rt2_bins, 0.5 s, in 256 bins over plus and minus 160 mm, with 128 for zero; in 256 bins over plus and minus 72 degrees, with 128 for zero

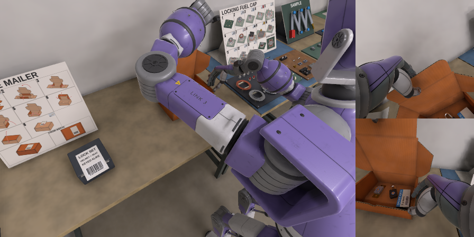R 517 -114 912, 2 50 -87, 99 -14 -7, 29, tips 15 24 125, 22 67 124, 4 69 125, -12 70 122. L 647 5 1096, 17 0 -99, -99 2 -17, 22, tips 15 -28 124, 21 -64 125, 4 -65 125, -13 -63 122. Base. Camera 37 446 1520, 51 -38 -77, -57 -82 3

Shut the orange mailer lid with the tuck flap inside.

0 128 128 128 128 128 128 172 128 128 128 128 130 129 128 128 128 128 128 128 128 128 128 128 128 128 235 128 124 128 128 134 128 128 134 128 128 135 128 128 128 128
